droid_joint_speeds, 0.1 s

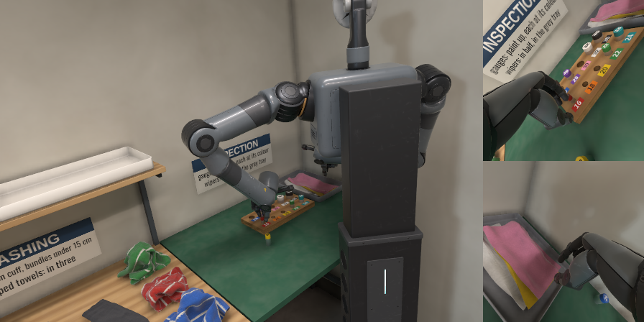R joints 19 8 -57 88 -20 -89 98, 512 6 113, 10 6 -99, 82 -56 5, 11, tips 17 27 124, 25 66 125, 6 43 74, -13 40 67. L joints -49 76 -36 127 -45 -49 116, 220 330 80, 3 6 -100, -95 -31 -5, 27, tips 17 -25 124, 25 -68 124, 6 -68 125, -13 -40 67. Torso joints 788. Base. Camera -1007 341 770, 94 4 -34, -1 -99 -13

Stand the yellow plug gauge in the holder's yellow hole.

[-0.01, 0.00, -0.01, -0.05, -0.01, 0.04, 0.03, 0.88, 0.000, 0.000, 0.000, 0.000, 0.000, 0.000, 0.000, 0.000, 0.000, 0.000, 0.000, 0.000, 0.71, 0.43, -0.81, -0.02, 0.01, -0.26, 0.49, 0.72, 0.000, 0.000, 0.000, 0.000, 0.000, 0.000, 0.000, 0.000, 0.000, 0.000, 0.000, 0.000, 0.018, 0.000, 0.000, 0.00]
